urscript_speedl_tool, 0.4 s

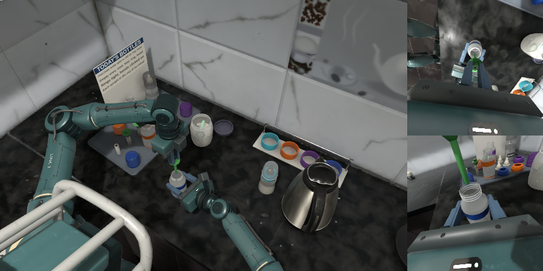R -109 929 583, -70 26 66, 68 0 73, 53. L -107 797 581, 1 100 0, 57 0 82, 13. Base. Camera 998, -2 77 64, 100 2 0

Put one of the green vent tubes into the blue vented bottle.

speedl(in_tool([0.000, 0.000, 0.000, 0.00, 0.00, 0.00]), a=5) # right
rq_move(149) # right
speedl(in_tool([0.002, 0.002, 0.084, 0.02, 0.02, 0.00]), a=5) # left
rq_move(233) # left
set_base([0.000, 0.000, 0.000])
